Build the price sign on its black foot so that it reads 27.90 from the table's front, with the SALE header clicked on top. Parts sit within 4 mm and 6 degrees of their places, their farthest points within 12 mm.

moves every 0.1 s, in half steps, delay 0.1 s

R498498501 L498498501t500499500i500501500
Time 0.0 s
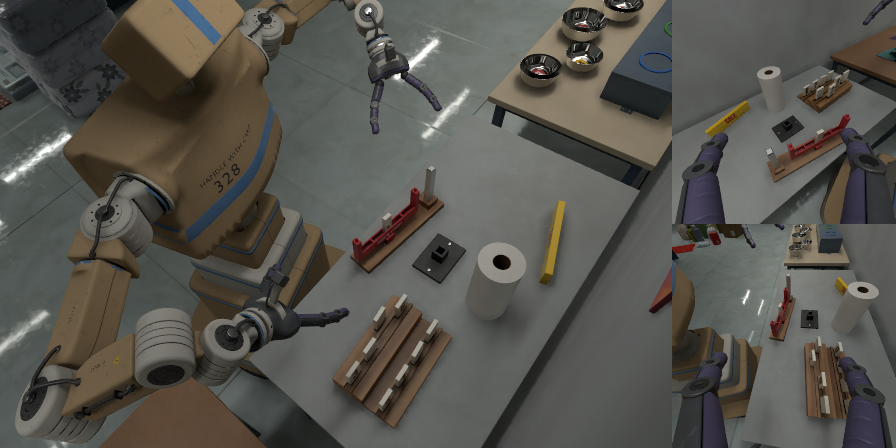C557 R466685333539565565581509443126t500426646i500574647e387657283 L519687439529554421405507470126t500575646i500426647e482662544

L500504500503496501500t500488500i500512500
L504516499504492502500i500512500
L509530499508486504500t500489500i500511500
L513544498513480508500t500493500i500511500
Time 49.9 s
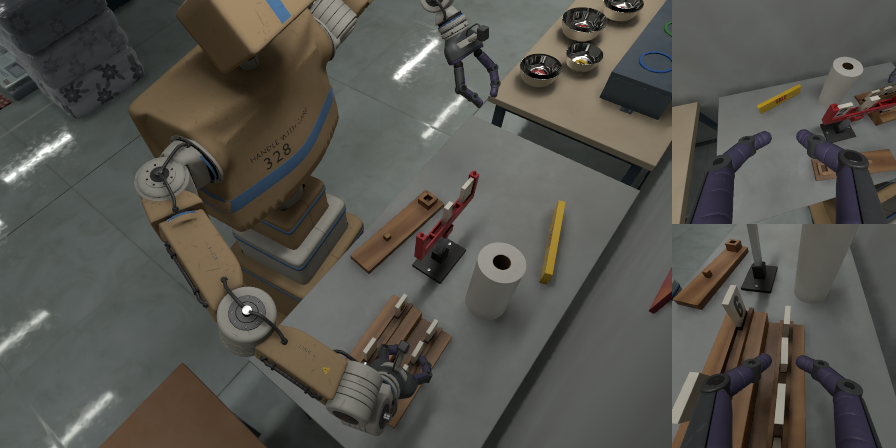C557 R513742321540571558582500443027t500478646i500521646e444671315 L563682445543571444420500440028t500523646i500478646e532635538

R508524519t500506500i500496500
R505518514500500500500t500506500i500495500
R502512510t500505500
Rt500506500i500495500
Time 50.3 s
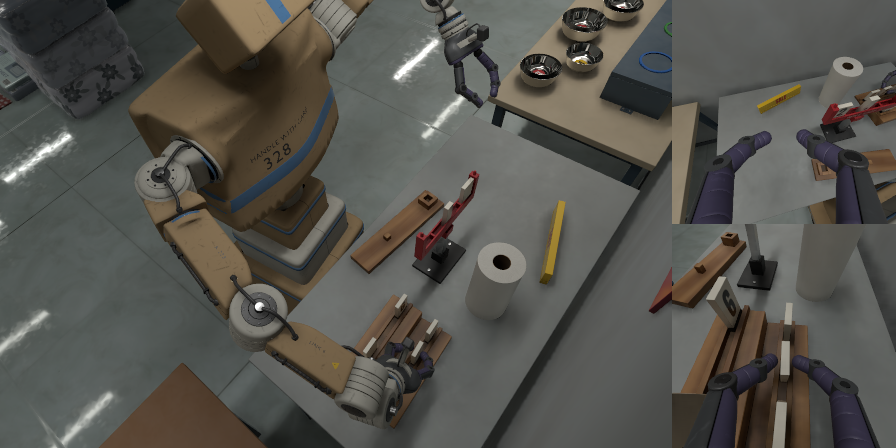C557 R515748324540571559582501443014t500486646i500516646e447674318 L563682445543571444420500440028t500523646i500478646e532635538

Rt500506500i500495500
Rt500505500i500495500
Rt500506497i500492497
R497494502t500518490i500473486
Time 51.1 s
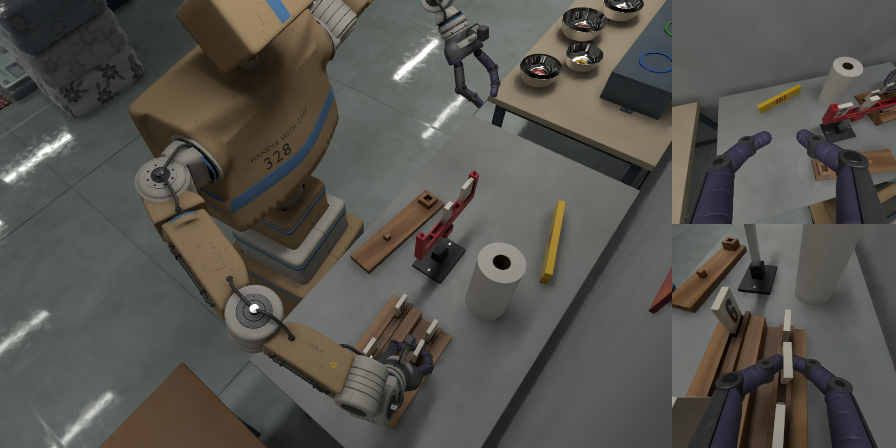C557 R516743324540571558582500443002t500493645i500512646e446673317 L563682445543571444420500440028t500523646i500478646e532635538

R496440505
R500434510500500500500
R502422523500502500500
R509412538500504500500
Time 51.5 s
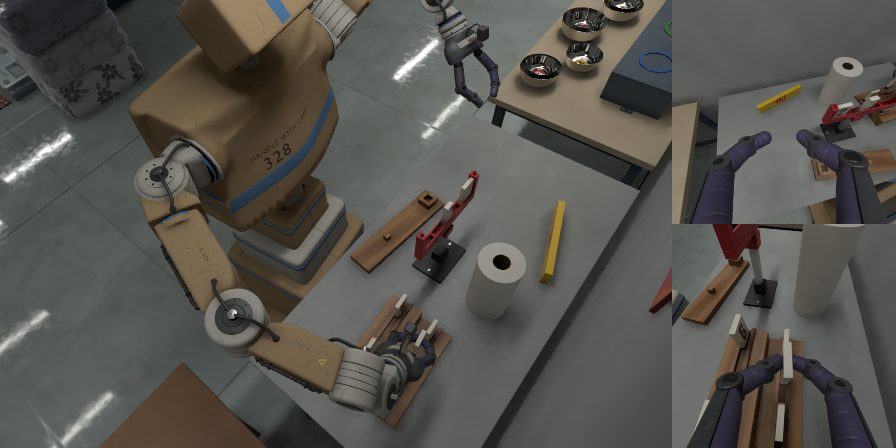C557 R516730326540571558582500443002t500493645i500512646e442667313 L563682445543571444420500440028t500523646i500478646e532635538

R515410553499504498500
R518416565499504498500e491478494
R521422573499504498500
R525432578500504500500
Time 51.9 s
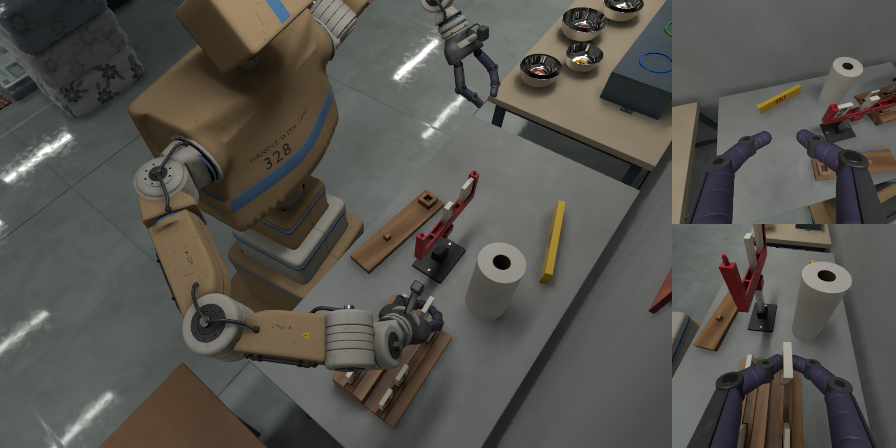C557 R520712337543571555580499440002t500493645i500512646e437663310 L563682445543571444420500440028t500523646i500478646e532635538

R526438584500504500500
R529440587499504498500
R529446587499504498500
R528452590501504497500
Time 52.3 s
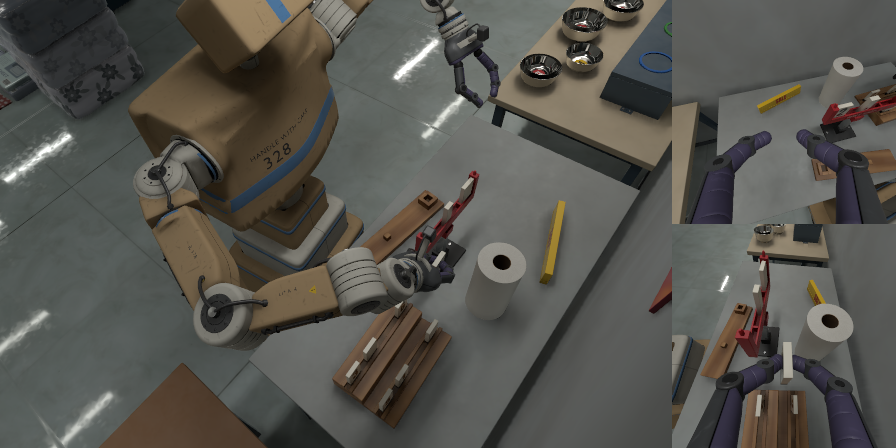C557 R527699355545572553578498437002t500493645i500512646e442660313 L563682445543571444420500440028t500523646i500478646e532634538

R529456592501504497500
R531460593500506500500
R531466593
R532470595499504498500e554474553
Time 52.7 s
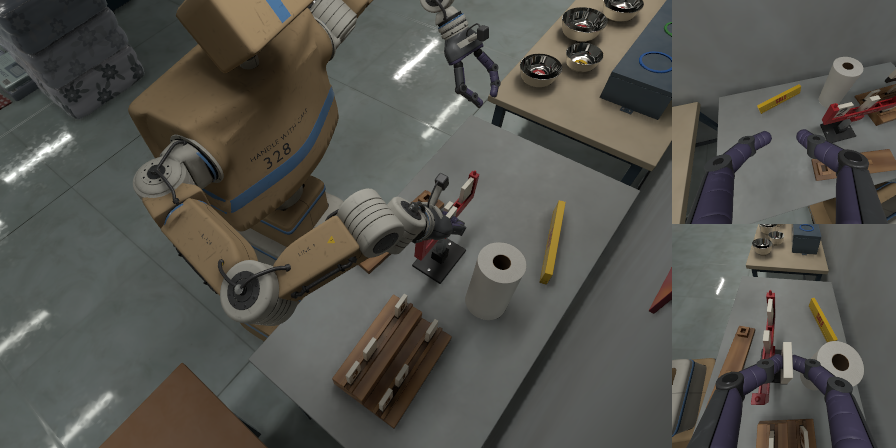C557 R534691375547572551575497434002t500493645i500512646e452656320 L563682445543571444420500440028t500523646i500478646e532634538

R528480590498504497500e545478551
R524490581499504498500e541488552
R518502558e532504543
R511512536499502498500e519514528
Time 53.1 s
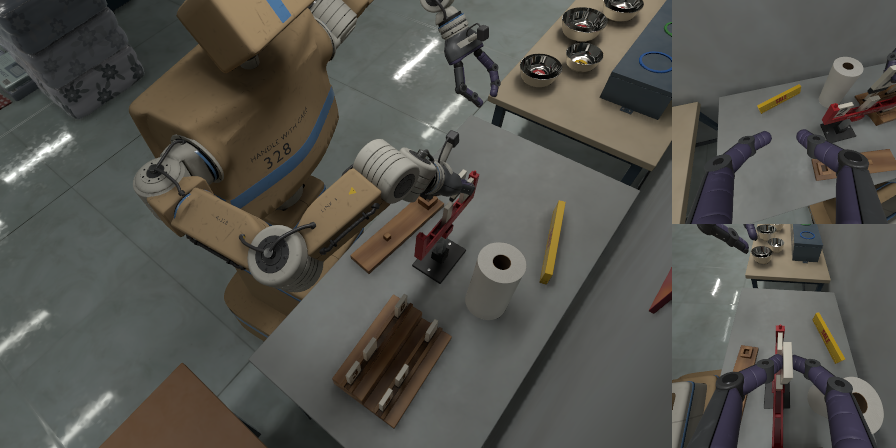C557 R541688393548573549574496433002t500493645i500512646e462652332 L563682445543571444420500440028t500523646i500478646e532634538

R503510515501502497500
hold
hold
hold
